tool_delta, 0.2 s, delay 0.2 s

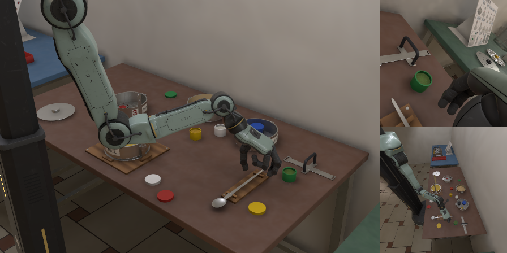R 207 926 1354, -1 100 1, 95 1 -31, 64, tips 19 15 149, 31 98 150, 8 98 150, -13 48 80. Base. Camera 999, -1 49 87, 100 2 0

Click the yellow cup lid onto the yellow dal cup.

R395521512500499498501t500500500i500500500m500500500r500500499 B500500500
